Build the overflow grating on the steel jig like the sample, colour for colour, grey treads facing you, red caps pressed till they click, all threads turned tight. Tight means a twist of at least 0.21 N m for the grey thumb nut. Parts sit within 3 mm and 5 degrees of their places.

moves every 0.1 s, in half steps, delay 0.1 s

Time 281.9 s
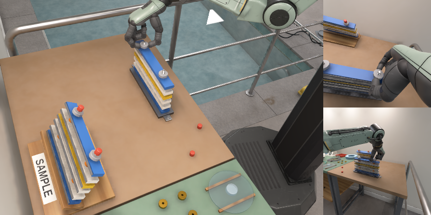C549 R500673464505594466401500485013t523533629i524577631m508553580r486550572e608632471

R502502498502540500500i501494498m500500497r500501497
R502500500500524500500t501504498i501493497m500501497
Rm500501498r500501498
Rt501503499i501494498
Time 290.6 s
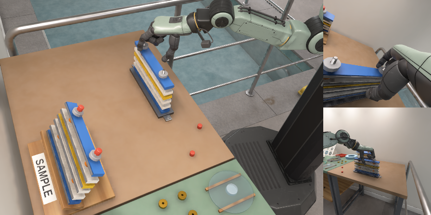C549 R507673460466594505407466515049t519509649i522602651m508552589r486548580e641643459

R523498539
R538500522i497498499
R547500501i499495500
R537500477i500493501
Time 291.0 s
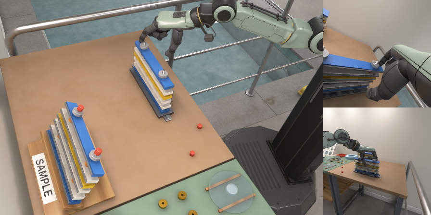C549 R512672467466594506407466515053t519509649i517610649m508552589r486548580e644643460

R522502460i502492501
R500504451i503492501
R476506446i503494501
R456508465
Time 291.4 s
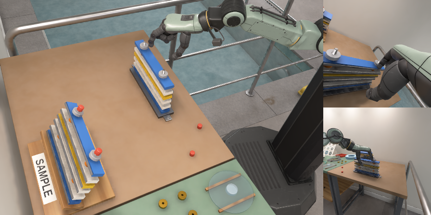C549 R516672461465594506408465517047t519509649i519598650m508552589r486548580e649644459

R452504496i501505500
R465500530i500505500
R481498541i500504500
R486496530
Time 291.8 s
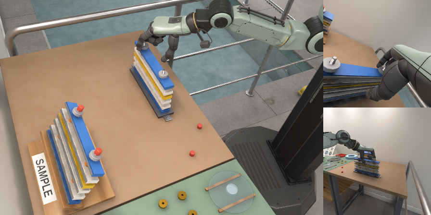C549 R506673461466594506407466515049t519509649i521603650m508552589r486548580e640643459

R483496511i498500500
R487498502
hold
hold
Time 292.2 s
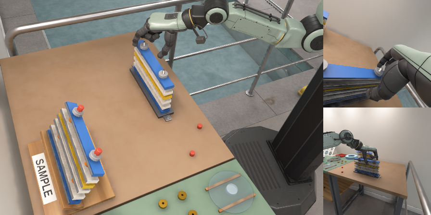C549 R504672464466594506407466515050t519509649i519604650m508552589r486548580e637642459

hold
R500500500
hold
R500500500
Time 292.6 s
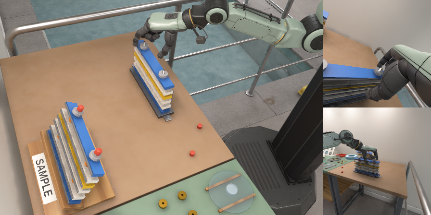C549 R504672464466594506407466515050t519509649i519604650m508552589r486548580e637642459

R511500498
R520502500
R526502513
R528500524
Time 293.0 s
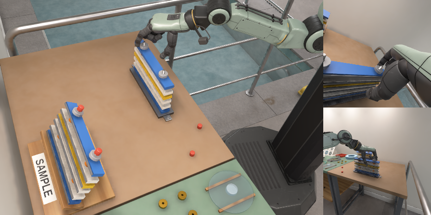C549 R506673464466594506407466515050t519509649i519604650m508552589r486548580e639643459

R538500516i500496500
R543500501i500494500
R537500477i502491500
R523500458i503491500
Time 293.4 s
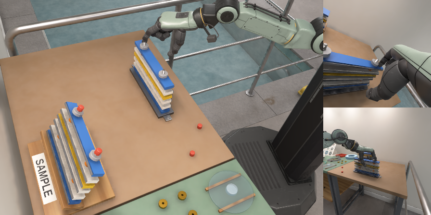C549 R514673467466594506408466516052t519509649i517608649m508552589r486548580e646643459

R498500451i503493501
R473504452i503498501
R458504475
R456500503i501505500
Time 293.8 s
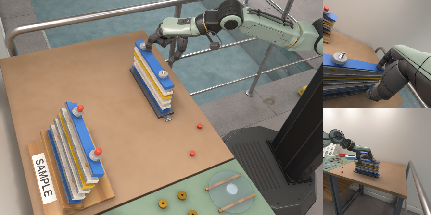C549 R513673458466594506408465516047t519509649i520598650m508552589r486548580e647644459

R468498526i500505500
R480498537i499505500
R484498529i497504500
R483498513
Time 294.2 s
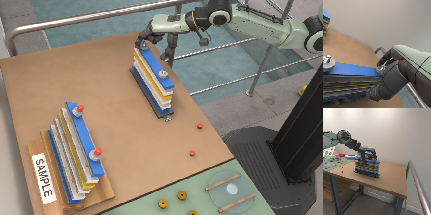C549 R506673463466594506407466515050t519509649i521604650m508552589r486548580e639643459

R487498503
Ri500499500
hold
hold
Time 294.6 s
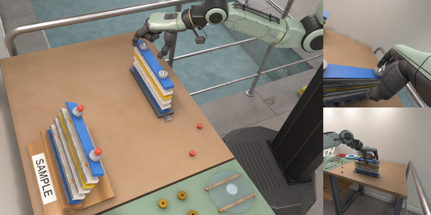C549 R504672464466594506407466515050t519509649i519604650m508552589r486548580e637642459

hold
R500490500t500501500
R500478500500496498500t500504496i500496497
R498474502499482496500t501508490i501493492
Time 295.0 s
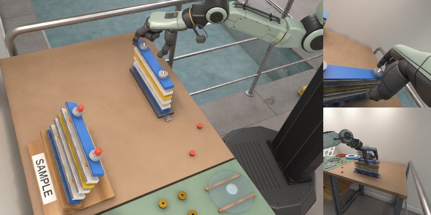C549 R504671464466594506407466515049t519510649i519604650m508552589r486548580e637642459

R495476503499468494500t502511483i501491487
R493484505500458492500t502508484i502491484
R493496505500454490500i502491488
R493500505500450488500t501504496i501497494
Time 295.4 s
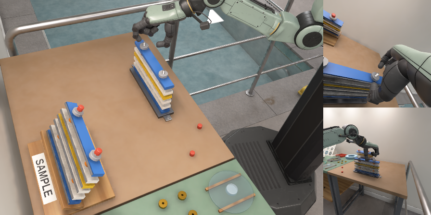C549 R503667464471596498405471491030t522522631i521591634m508552589r486548580e632641461

R491502504503442486500t500501499i500502501
R489502504505434487500t500504499i500500499m500500499r500501499
R489502504505430487500t500500499i500497499m500501500r500501500
R489500502507430487500t500498501i500500499
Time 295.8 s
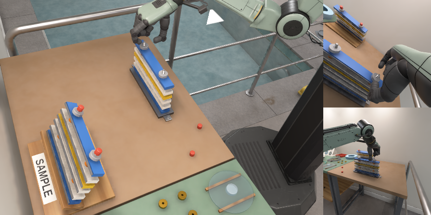C549 R502667464481598491414479454027t522524629i522590632m508552589r486548579e618637468

R489500502509430487500t500502500i500497499m500500499r500500499
R490500500510428490500t500501500i500499500m500500501r500499500
R492500498512430492500t500503499i500496499m500500499r500500499
R492502498514436493500t501500500i500500501m500500501r500500501
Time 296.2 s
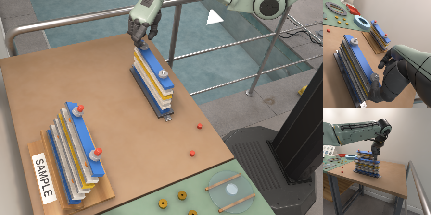C549 R500668465495600492454491411024t522526628i522586630m508552589r486548579e597625475

R494506499511444494500
R496510499509454496500
R498516500507472497500
R498520500504490499500
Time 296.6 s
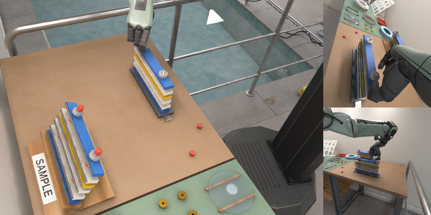C549 R499670465500600499492499400024t523526628i522586631m508552590r486549580e581611477

R500518500502498500500t499500500
R502514500
R500508500
hold
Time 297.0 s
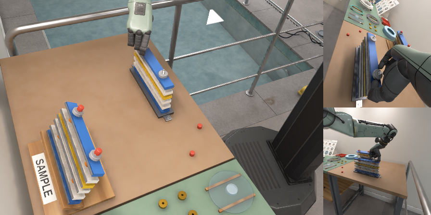C549 R499674465500600500494500400024t522526628i522586631m508552590r486549580e579609476

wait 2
Rt500503500i500497500
R500500500498500500500t500505500i500495500
Ri500495500
Rt500503500i501495500
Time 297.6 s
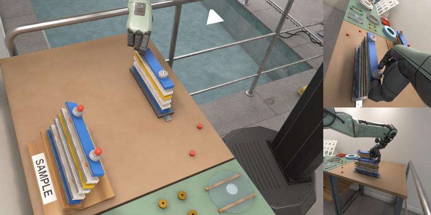C549 R499674465500600500494500400022t522527629i522585631m508552590r486549580e579609476

Rt500502500i501495500
Rt500502500i501495500
Rt500502500i500500499
Rt500501499i500496498
Rt501509496i502489495m500500497r500500497
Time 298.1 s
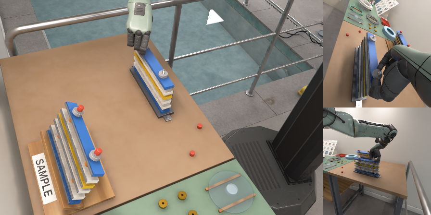C549 R499674465500600500494500400014t522532629i523579630m508552590r486549580e578609476

Rt502517493i503482491m500499496r500500496
Rt502519492i504480490
Rt502520492i504480490m500500496r500500497
Rm500500496r500500497
R502500500m500500496r500500497
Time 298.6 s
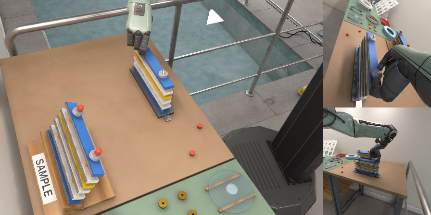C549 R499674465500600500494500400011t522534628i524576630m508552585r486549575e578609476

R502500500500504500500m500500496r500501497
R502500500500522500500m500500496r500501497
R502500502500542500500
R502500502500556500500t504517493i502482492m500501497r500501497
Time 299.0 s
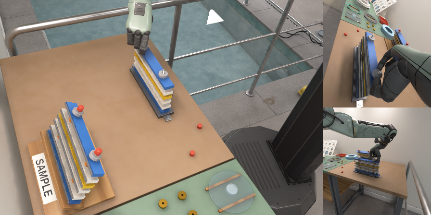C549 R499674465501600500487500401010t521535628i525576630m508552580r486550571e581611476

R502500502502566500500t505518492i503480490r500501497
R502500502502572500500m500501498
R502500500500574502500m500501499r500501499
R506500499500574502500i497480489m500501499
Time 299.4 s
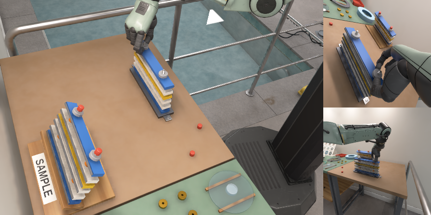C549 R499674465501600500443501418010t520536628i531576630m508553577r486551568e595624473

R506500499500574502500
R505500497500570500500t508518491
R505500497502568500500
R505500497502566500500
